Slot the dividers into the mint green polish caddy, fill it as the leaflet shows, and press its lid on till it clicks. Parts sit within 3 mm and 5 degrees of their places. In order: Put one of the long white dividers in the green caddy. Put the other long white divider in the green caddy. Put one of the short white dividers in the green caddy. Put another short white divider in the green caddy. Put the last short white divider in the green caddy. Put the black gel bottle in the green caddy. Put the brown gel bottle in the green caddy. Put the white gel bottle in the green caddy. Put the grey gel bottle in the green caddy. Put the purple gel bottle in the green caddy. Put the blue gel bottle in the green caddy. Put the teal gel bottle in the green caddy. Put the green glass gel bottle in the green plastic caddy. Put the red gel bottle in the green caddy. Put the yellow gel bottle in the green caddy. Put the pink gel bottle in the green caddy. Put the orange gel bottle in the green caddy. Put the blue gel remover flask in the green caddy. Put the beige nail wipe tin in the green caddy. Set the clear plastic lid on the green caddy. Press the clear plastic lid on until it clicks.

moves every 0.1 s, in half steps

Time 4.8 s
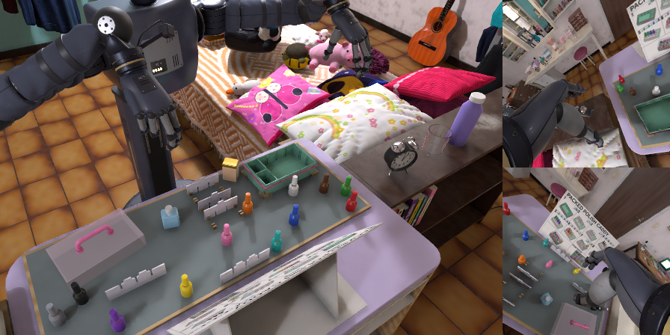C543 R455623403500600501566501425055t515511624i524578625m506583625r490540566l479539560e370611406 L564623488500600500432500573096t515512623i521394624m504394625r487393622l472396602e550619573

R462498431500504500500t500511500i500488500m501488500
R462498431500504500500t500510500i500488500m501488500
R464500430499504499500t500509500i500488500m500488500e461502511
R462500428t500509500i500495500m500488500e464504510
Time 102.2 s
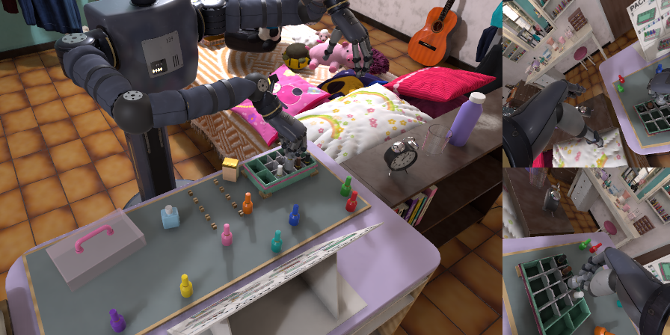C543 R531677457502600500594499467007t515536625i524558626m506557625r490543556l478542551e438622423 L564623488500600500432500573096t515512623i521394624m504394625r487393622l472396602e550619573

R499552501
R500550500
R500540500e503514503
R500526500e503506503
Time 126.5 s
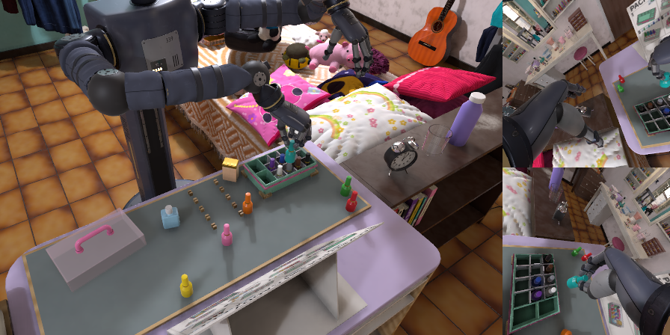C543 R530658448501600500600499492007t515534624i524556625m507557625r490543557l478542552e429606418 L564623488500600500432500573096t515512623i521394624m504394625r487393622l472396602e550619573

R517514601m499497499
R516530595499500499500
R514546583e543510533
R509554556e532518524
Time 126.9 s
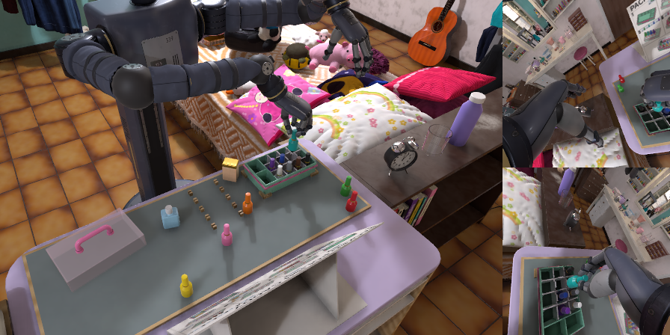C543 R534666468501600500600499492007t515535625i524556625m506557626r490543558l479541552e439607426 L564623488500600500432500573096t515512623i521394624m504394625r487393622l472396602e550618573

R504552528501500499500e519524512
R502534510e507516504
hold
hold
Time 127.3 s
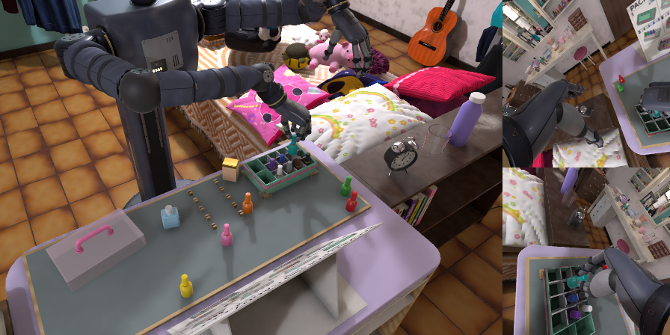C543 R534672470502600500600498492007t515535625i524556625m506557626r490543558l479541552e442610428 L564623488500600500432500573096t515512623i521394624m504394625r487393622l472396602e550619573

hold
hold
hold
R497506500497500500500
R494516500494500500500
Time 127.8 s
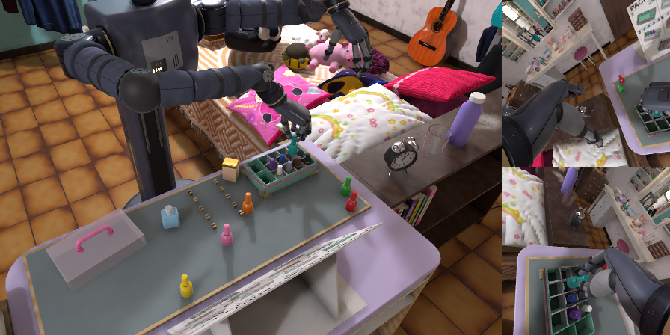C543 R534672470502600500600498492007t515535625i524556625m506557626r490543558l479541552e442610428 L564623488500600500432500573096t515512623i521394624m504394625r487393622l472396602e550618573

R494532503
R499544501
R500552500
R500552500
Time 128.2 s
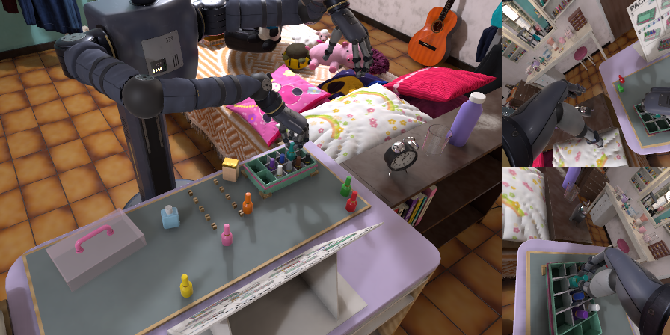C543 R533681470502600498600498492007t515535625i524556625m506557626r490543558l479541552e443615428 L564623488500600500432500573096t515512623i521394624m504394625r487393622l472396602e550618573

R500540500
R500524500e503508503
R499512501
hold
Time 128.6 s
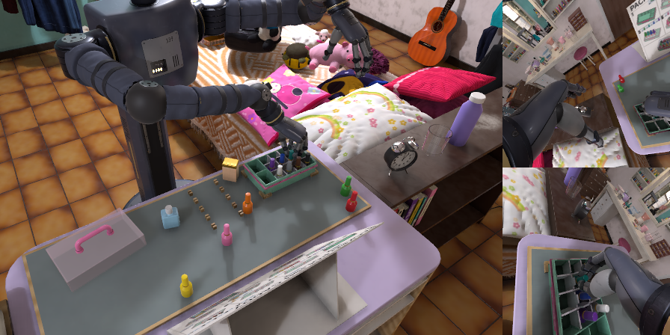C543 R534687470502600498600498492007t515535624i524556625m506557626r490543558l479541552e444618428 L564623488500600500432500573096t515512623i521394624m504394625r487393622l472396602e550619573

hold
Rt500507498i499497499m500496498
hold
Lr500502500
Li501500500m501500500r500520501l501508504
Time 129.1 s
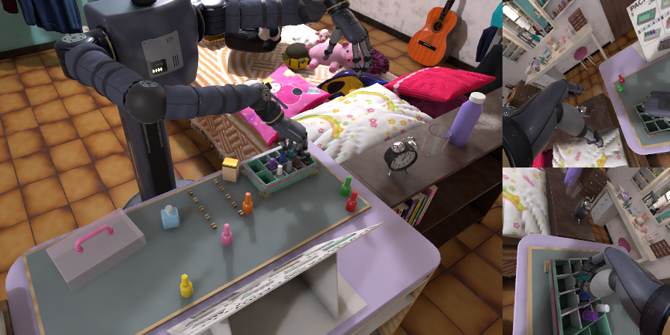C543 R533687470502600498600498492007t515535624i524556625m506557625r490543558l479541552e444618428 L564623488500600500432500573096t515512623i521394624m504394625r488394622l472396602e550619573

Li502500500r501552487l503537506
Li502500500m502500500r502563458l507561486
Lr502543447l506555457
Lr502515460l505527453
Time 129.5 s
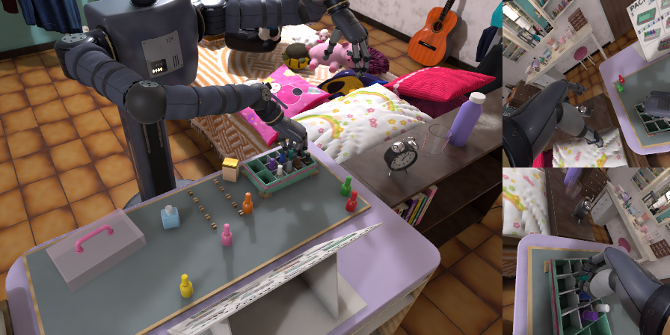C543 R533687470502600498600498492007t515535624i524556625m506557625r490543558l479541552e444618428 L564623488500600500432500573096t515512623i523394624m506394625r489459584l478457590e550619573

Li501500500r501501486
Lr500500498l500499493
Rt500505499m500497499 Lt500496501i500507501m500504500r500500497l500500497
R500500500t500502500i500499500m500499500 Lt500488501i500515501m500512500l500500498
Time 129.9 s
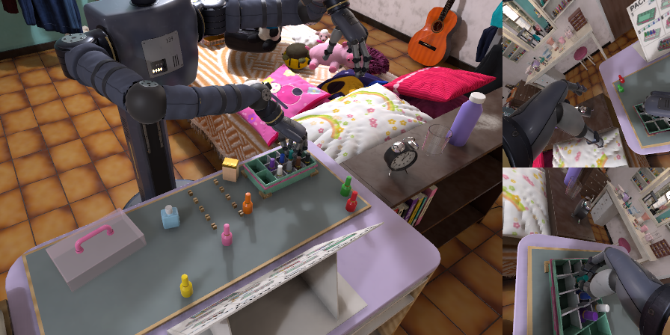C543 R533687470502600498600498492007t515535624i524556625m506557625r490543558l479541552e444618428 L564623488500600500432500573096t515512623i524396625m506395625r490460569l479461561e550619573

R500498500t500499500i500501500m500501500 Lt500489501i500514501m500512500
Rt500498500i500502500m500502500 Lt500487500i500511500m500512500
Rt500497500i500504500m500503500 L501498496t500488500i500511500m500512500
Rt500496500i500505500m500504500 L503494479t500487500i500511500m500512500
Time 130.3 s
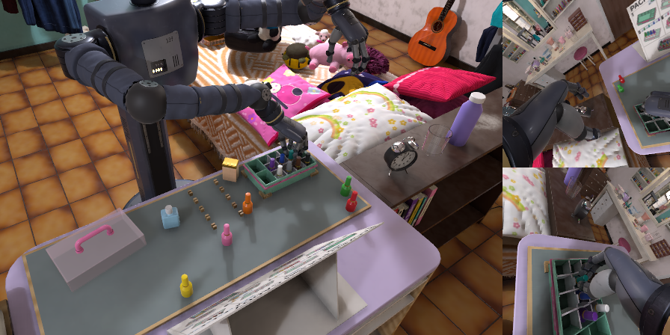C543 R533687470502600498600498492011t515533625i524558625m506559626r490543558l479541552e444618428 L564623488500600500432500573069t515496624i524414626m506410625r490460566l479461559e550619573

R500496500t500494500i500509500m500507500r500498503l500498502 L508490459500498500500t500487500i500511500m500512500
R499478499r500498504l500499504 L513490441t500489500i500512500m500512500
R498454496r500500504 L515494433t500490500i500512500m500512500
R492432485500504500500i499501500r500500504l500500503 L515498430500498500500t500491500i500506500m500512500
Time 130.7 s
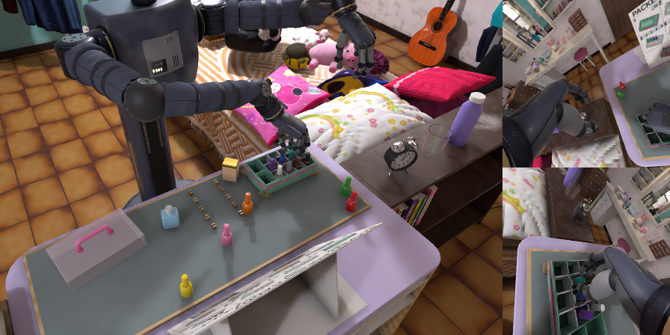C543 R533682470502600498600498492024t515527625i524566625m506566626r490541561l478540556e443616428 L567621476499600500431499573039t515481624i524429626m506426625r490460566l479461559e550617561

R481422470499508501500e477452484 L515498430t500491500i500505500m500505500
R467432446500510500500l500500502e459456471 L513500431500498497500t500497500m500504500
R457452429501512501500r500500502e444470460 L513504431t500497500
R449470416501512501500l500500501e433480455 L515510430499498499500t500498499i500503499m500503499r500500499
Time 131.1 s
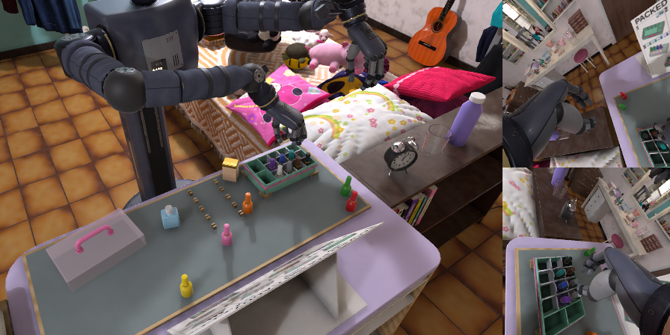C543 R528669461502600497599498486025t515527625i523566625m506566626r490541564l478540558e434607421 L569621463500600500430499572027t515475624i524433626m506432625r490460566l479461559e548614547

R449482411501512501500r500499501e433488458 L515518433499496499500t500498500i500501500m500501500
R449492411501512501500r500499501e429496460 L514530440
R449496413501512501500l501499501e432500465 L513540447i500499500
R449498413501512501500e429502468 L509554463500498500500
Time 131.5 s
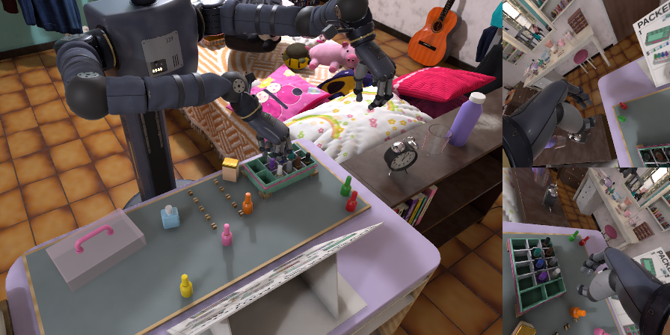C543 R516665440501600499597499476025t515527625i523566625m506566626r490540566l478540559e418606413 L573627447500600500429500571024t515473624i524434626m506434625r490460566l479461559e545615536

R447500412501512501500e431504472 L504564477r500500501
R447502412501512501500e432506477 L502568491499498499500
R449502413501512501500e434506481 L501570499499498499500
R452508419501512501500 L500570500
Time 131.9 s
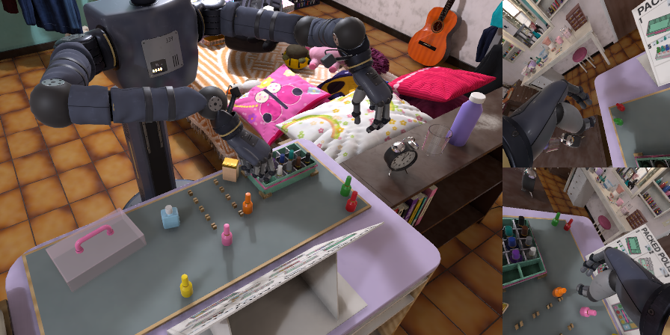C543 R504666420500600500594500467025t515527625i523566625m506566626r490540566l479539559e403607407 L574642444500600500428500569024t515473624i524434625m506434625r490460566l479461559e546622536

R460512431501510501500 L500572500500498500500
R475510459 L500572500500496500500
R492502488499502501500 L500572500
R501498501 L500570503e501530514
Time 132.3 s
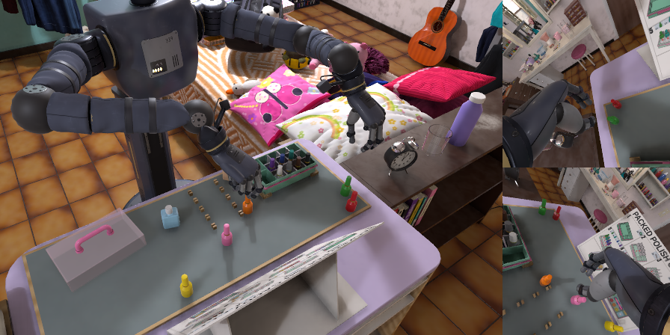C543 R498668411500600501593500463025t515527625i523566625m506566626r490540566l479539559e397609406 L574658444500600500427500568024t515473624i524434625m506434625r490460566l479461559e546631538

L500570503500498500500e499528513
L500568500e498528509
R499500499 L499568499500498500500
L500558500
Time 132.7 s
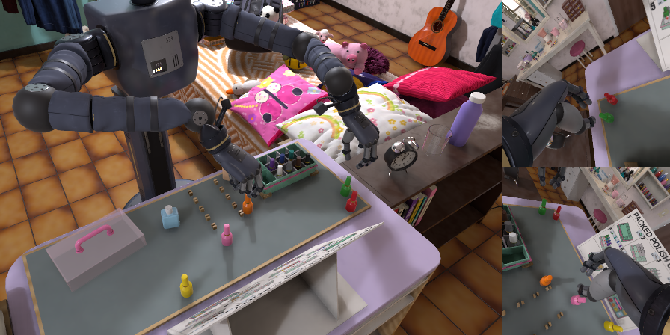C543 R498667411499600500593501463025t515527625i523566625m506566626r490540566l479539559e397609406 L574673444500600500426500567024t515473624i524434625m506434625r490460566l479461559e545637540

L501546501
L500526503
hold
hold
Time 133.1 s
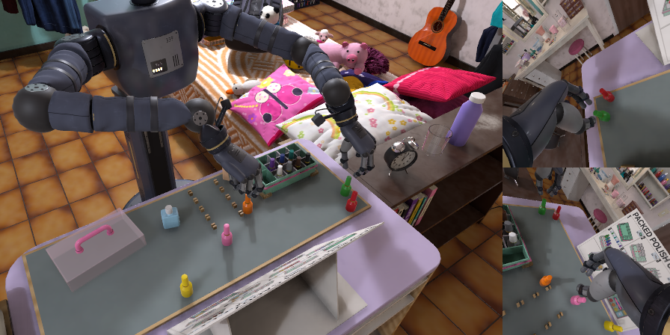C543 R498667411499600500593501463025t515527625i523566625m506566626r490540566l479539559e397609406 L574680444500600500426500567024t515473624i524434625m506434625r490460566l479461559e545640541

L500498500500498500500
hold
hold
L501524499t500496500i500504500m500504500
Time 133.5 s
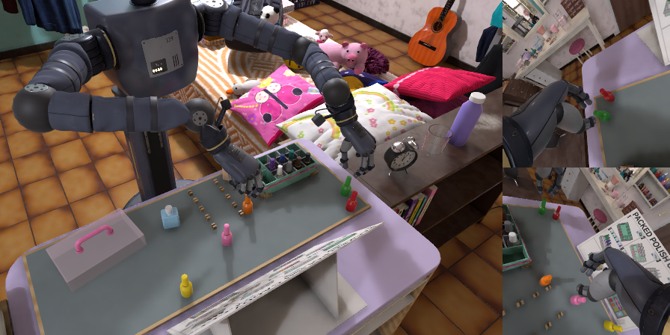C543 R498667411499600500593501463025t515527625i523566625m506566626r490540566l479539559e397609406 L574679444500600500425500566024t515473624i524434625m506434625r490460566l479461559e545640541

L500548497t500495500m500505500
L500546497t500495500i500504500m500505500
L501528499t500495500i500505500m500505500
L500512500t500496500m500505500
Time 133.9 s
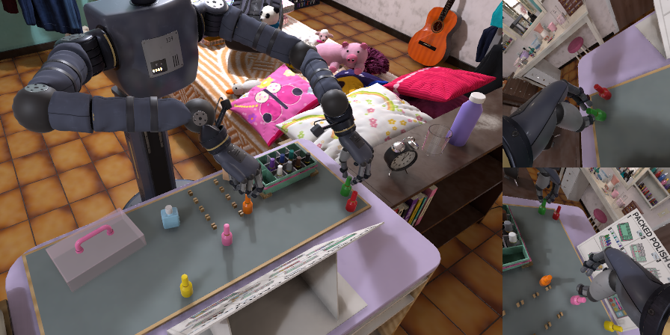C543 R498667411499600500593501463025t515527625i523566625m506566626r490540566l479539559e397609406 L574688444500600500425500566014t515467625i524439625m506439626r490460566l479461559e544644540

L499504501t500495500i500505500m500505500
Lt499500500i500505500m500506500
Li500500499m500506500
Lt500497499i500501499m500501499
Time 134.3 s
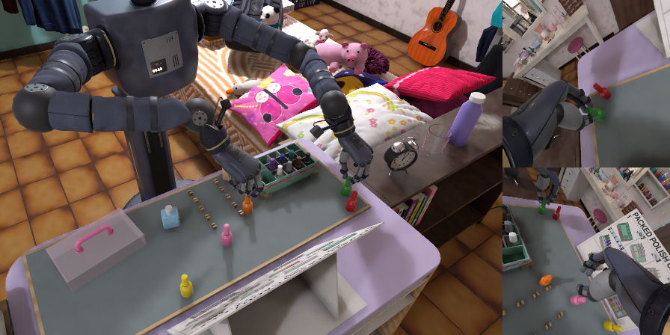C543 R498667411499600500593501463025t515527625i523566625m506566626r490540566l479539559e397609406 L574688444500600500425500566009t515467625i524443626m506445626r490460566l479461559e544644541

Lt501491498i499502500m500501499r500499499
Lt501489497i499504499m500501498r500500497l501499498
L500498500t501492498i499504499
L500486500i499505498r500500497l501500497
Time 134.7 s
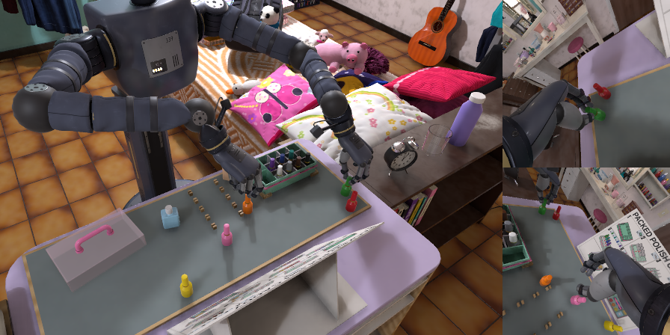C543 R498667411499600500593501463025t515527625i523566625m506566626r490540566l479539559e397609406 L574688444500600500425500566007t515465624i524442626m506445625r490460564l479460558e544644541

L500468500m500503499r500500497l500500498
L496442502499492499500r500500497l500500498
L489424509499482499500r500500497l500500498e508464497
L474420523500474500500r500499498l500499498e510460507
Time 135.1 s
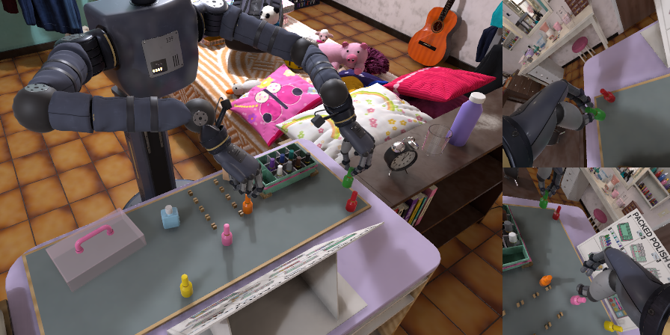C543 R498667411499600500593501463025t515527625i523566625m506566626r490540566l479539559e397609406 L573677445500600500421501561007t515465625i524442626m506445625r490460561l479460555e545639540

L458426540500468500500t501492498r500499498l500499498e511468515
L443446554501468499500t501491497i499506498
L432466563500468500500t501490497m500503498r499499498l500499498
L427484569500466500500
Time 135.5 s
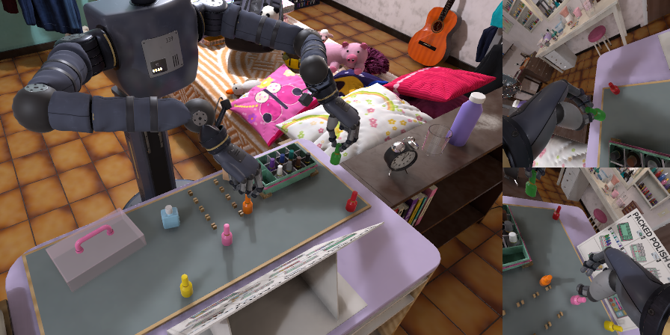C543 R498667411499600500593501463025t515527625i523566625m506566626r490540566l479539559e397609406 L561665456501600499409502541006t515464624i524442626m506445625r490459559l479459553e547635545

L424496572503466500500i499507498r500499498l500499498
L426506570503468500500r500499498e504498517
L430516566501468501500e507480517
L447530549501472501500e505478507
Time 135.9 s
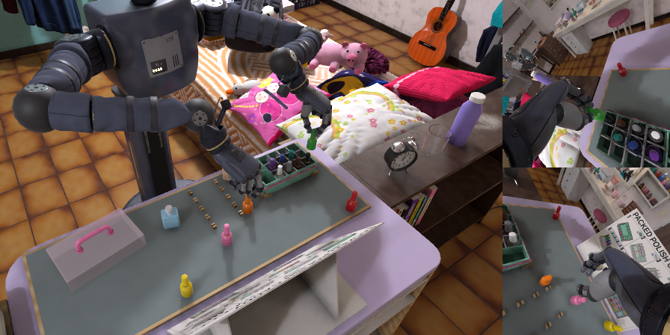C543 R498667411499600500593501463025t515527625i523566625m506566626r490540566l479539559e397609406 L548665469502600499402503520006t515464624i525442626m506445625r490458557l478458551e548634550

L469538529503480500500e501492499
L486528512501488501500e500500497
L494512503
L499502501
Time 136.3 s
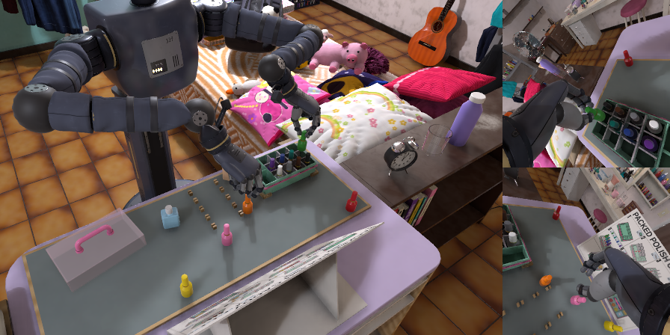C543 R498668411499600500593501463025t515527625i523566625m506566626r490540566l479539559e397609406 L542671474502600499400502507006t515464624i525442626m506445625r490458556l478458551e548634550

hold
hold
Lt502491497m500503499r500499499
hold
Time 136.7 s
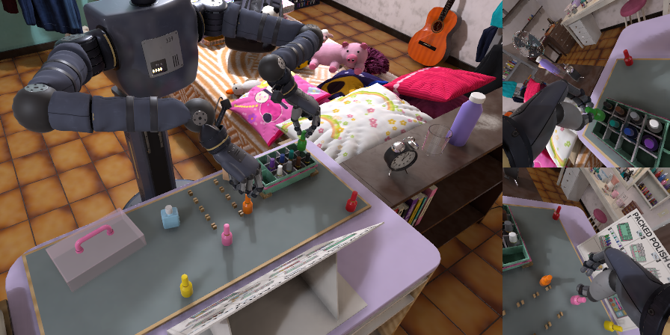C543 R498667411499600500593501463025t515527625i523566625m506566626r490540566l479539559e397609406 L541671475502600500400502507006t515464624i525442626m506445625r490458556l478458551e548634550

hold
L496508502498500496500e502498504
L494518503497500494500e500498503
L496532502e502496504
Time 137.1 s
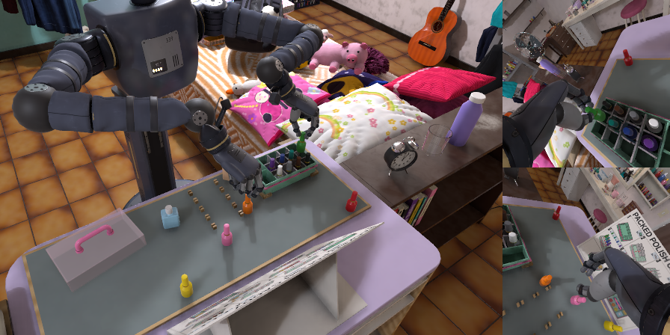C543 R498667411499600500593501463025t515527625i523566625m506566626r490540566l479539559e397609406 L541673475504600499400504507006t515464624i525442626m507445625r490457556l478458551e548633550

L499544501e502502507
L500550500
L500552500
L500540500
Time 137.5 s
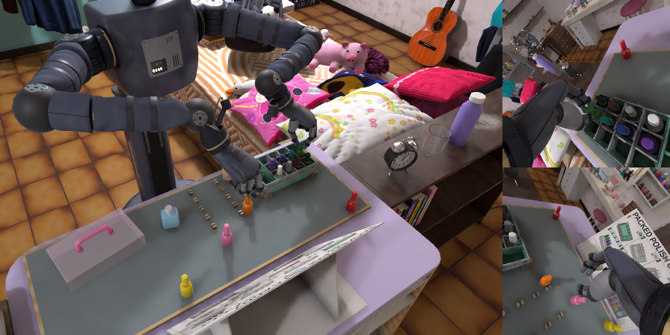C543 R498667411499600500593501463025t515527625i523566625m506566626r490540566l479539559e397609406 L541684475504600499400504507006t515464624i525442626m507445625r490457556l478458551e548636551

L500526500t503491498i498507497
L499512501
hold
hold
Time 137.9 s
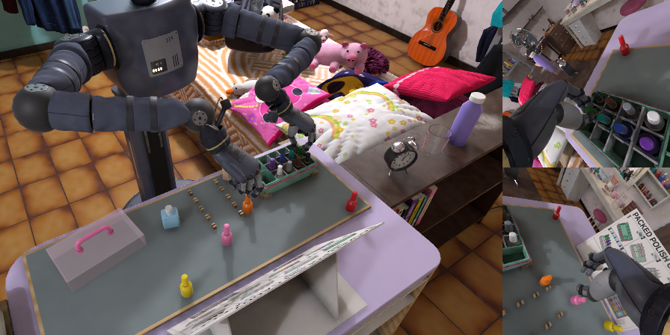C543 R498667411499600500593501463025t515527625i523566625m506566626r490540566l479539559e397609406 L541687475504600498400505507006t516464625i524442625m507445625r490457556l478458551e548638551

hold
L500500500t502493498i498506498m500501499
L500498500t501498500i499502500m500501500
Lt500501500i500499500m500499500
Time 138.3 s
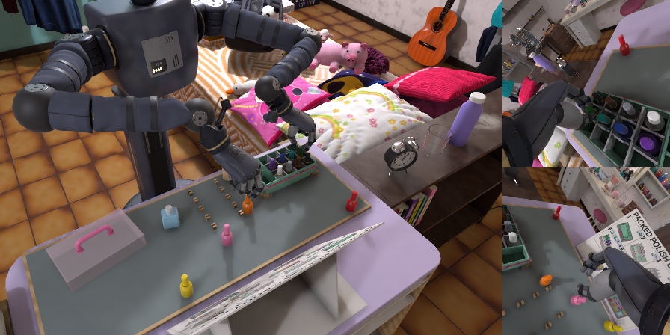C543 R498667411499600500593501463025t515527625i523566625m506566626r490540566l479539559e397609406 L541687475504600498400504507007t516465625i524441626m507445625r490457556l478458551e548638551

Lt500502500i500498500m500498500
Lt500503500i500497500m500496500
L500496500t500504500i500496500m500495500
L500480500t500507500i500493500m500491500r500502504l501502502
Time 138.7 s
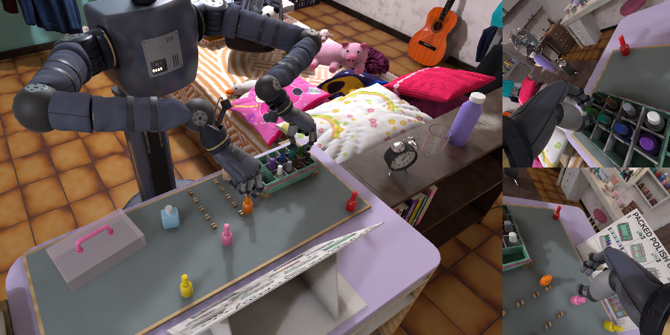C543 R498667411499600500593501463025t515527625i523566625m506566626r490540566l479539559e397609406 L541686475504600498400504507015t515469625i524438626m507440625r490457556l478458551e548638551

L503462497500502500500i500495500r500501504l501503503
L519458476500510500500t500503500r500502507l500501504
L536464451500520500500l500501503
L548478435501528501500r500500504e501478484
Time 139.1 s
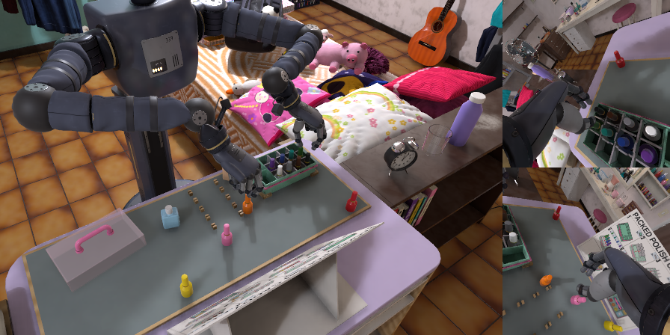C543 R498667411499600500593500463025t515527625i523566625m506566626r490540566l479539559e397609406 L546678468504600498402504517024t515473625i524433626m507434625r490460563l478461555e548634549

L556488426500530503500r500500502l500500502e499480480
L558496423500532503500r500500502l500500502e496488472
L558498423501532501500r500500502e494494471
L558500423500532500500r500500502l500500502e491498462
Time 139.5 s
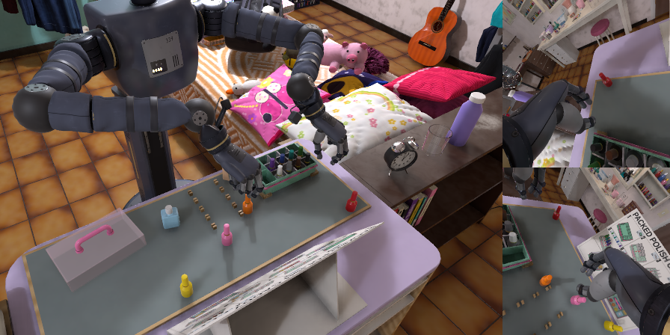C543 R498668411499600500593501463025t515527625i523566625m506566626r490540566l479539559e397609406 L559677451501600500408501540024t515473625i524433626m507434625r490459565l478461558e547631543

L560500422500532500500e488498457
L558502421500532500500l501500502e483498450
L556504423500532500500e479502443
L549508434500528500500e477500445
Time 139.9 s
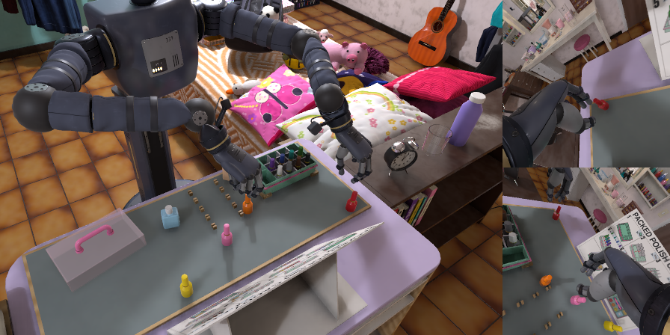C543 R498667411499600500593501463025t515527625i523566625m506566626r490540566l479539559e397608406 L571678435500600501420499561024t515473625i524433626m507434625r490459566l479461560e544630532

L540512447500522500500
L524508470499512499500
hold
hold
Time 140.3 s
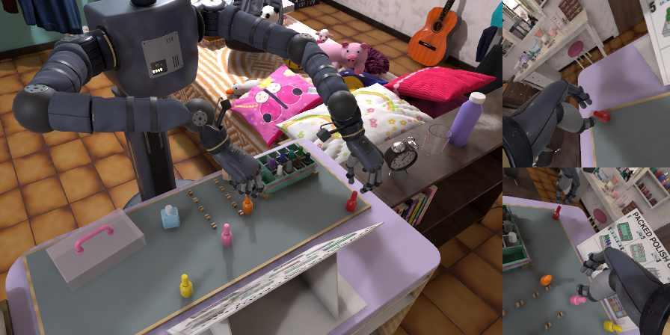C543 R498667411499600500593501463025t515527625i523566625m506566626r490540566l479539559e397609406 L575679429500600501425500566024t515473625i524433626m507434625r490459566l479461560e540630525

hold
hold
hold
hold
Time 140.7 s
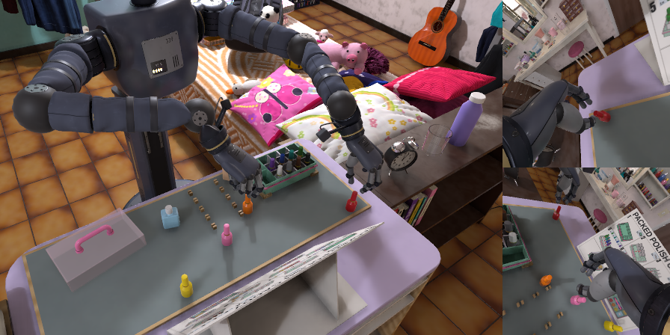C543 R498667411499600500593501463025t515527625i523566625m506566626r490540566l479539559e397609406 L575679429500600500425500566024t515473625i524433626m507434625r490459566l479461560e540631525

L500524500t500494499i500506499m500504500
L500548497t500493499m500505500
L499546499i499506500m500505500
L499528499t500496500i499504500m500505500
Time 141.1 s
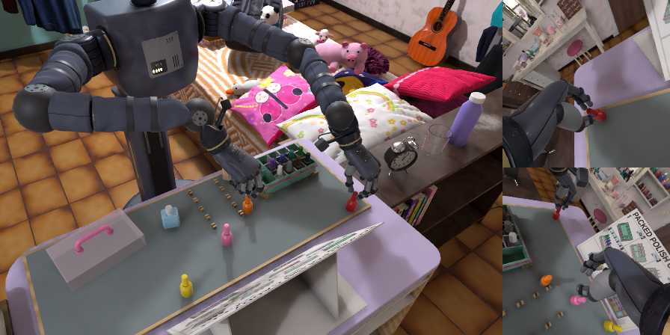C543 R498668411499600500593501463025t515527625i523566625m506566626r490540566l479539559e397609406 L575687429500600500425500566013t515467624i524439625m507439625r490459566l479461560e540634524

L500514500t500497500i500504500m500505500
Lt500497500i500505500m500505500
Lt500501500i500505500m500505500
Lt500498499i500500499m500501499
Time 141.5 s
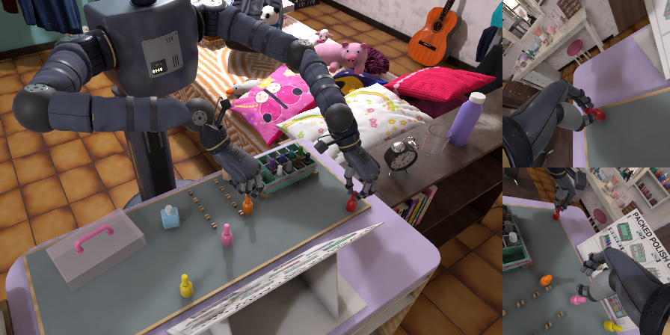C543 R498667411499600500593501463025t515527625i523566625m506566626r490540566l479539559e397609406 L575688429500600500425500566009t515467625i524444626m507444626r490459566l479461560e539635524

Lt500493498i499501499m499502498r500500498l500500499
Lt501488497i499501499m499502498r500500497l500500497
Lt501490497i499503499
L500496500t500492498m500504499r500500497l501500497
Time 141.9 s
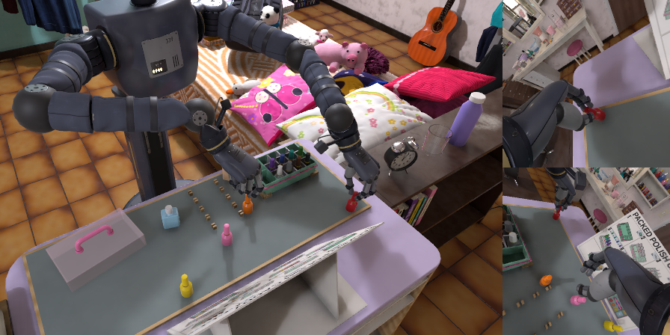C543 R498667411499600500593501463025t515527625i523566625m506566626r490540566l479539559e397609406 L575688429500600500425500566007t516464624i523442625m506442625r490460563l479461557e539635524

L500484500t500493498i499505498r500500497l501499497
L500466500500502500500
L497444503500512500500m500504498r500500497l500500498
L492426509500524500500i500504499r500500497l500500498
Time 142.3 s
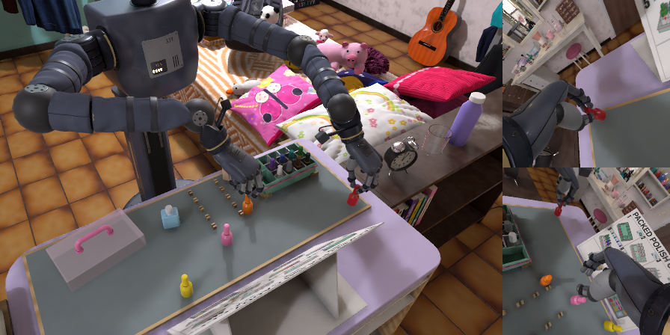C543 R498667411499600500593501463025t515527625i523566625m506566626r490540566l479539559e397609406 L575680429500600500430500571007t515465624i523443625m506443625r491460560l479460554e540632525

L481422521499532501500e522468541
L469428534499534501500r499499497l500499498e526472555
L458442546500536500500e526482564
L448456555500538500500e525486571
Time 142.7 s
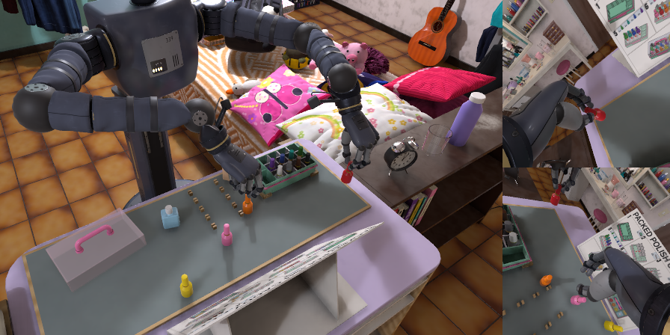C543 R498668411499600500593501463025t515527625i523566625m506566626r490540566l479539559e397609406 L567665437501600499451501587007t515465624i524443625m506443625r490459557l479459552e546627536

L442470561500536500500
L440480564500536500500r500499499l500499499
L438492566500538503500
L438496566500538503500
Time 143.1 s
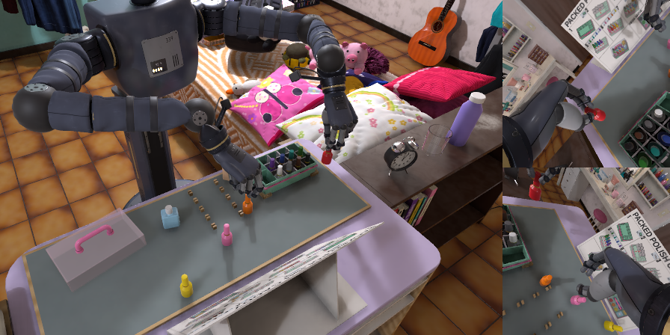C543 R498667411499600500593501463025t515527625i523566625m506566626r490540566l479539559e397609406 L554661451501600498476502597007t515465624i524443625m506443625r490458556l478458551e549627553

L437500564500536503500
L435502566501536501500
L435506566501538501500e499504561
L438510566500538503500e497498560
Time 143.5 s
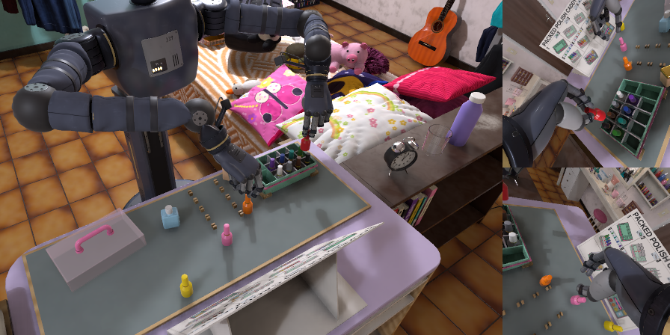C543 R498667411499600500593501463025t515527625i523566625m506566626r490540566l479539559e397608406 L540662465501600498504502600007t515465624i524443625m506443625r490458556l478458551e550628567

L441518563500536503500e494508557
L444528560501536501500e493516550
L457540545501532501500e493514537
L473548527500526503500e496514523
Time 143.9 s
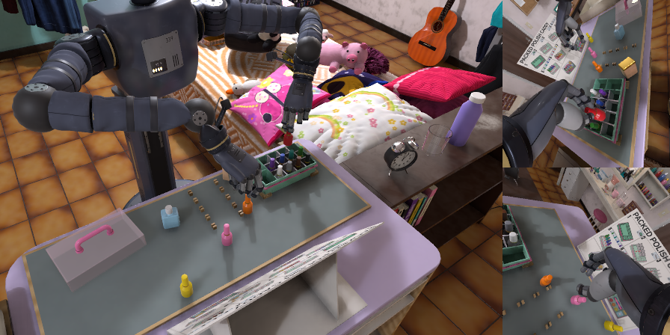C543 R498667411499600500593501463025t515527625i523566625m506566626r490540566l479539559e397609406 L530669476500600498529502596007t515465624i524443625m506443625r490458556l478458551e549630577

L486532512500516503500e498508509
Le499506501
hold
hold
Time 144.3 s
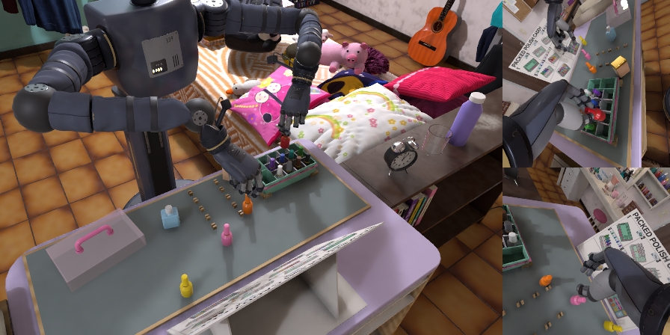C543 R498667411499600500593501463025t515527625i523566625m506566626r490540566l479539559e397609406 L529671477499600498533502594007t515465624i524443625m506443625r490458556l478458551e548631579

hold
hold
L499508501499500499500
L497516503497500497500
L497530503497500497500
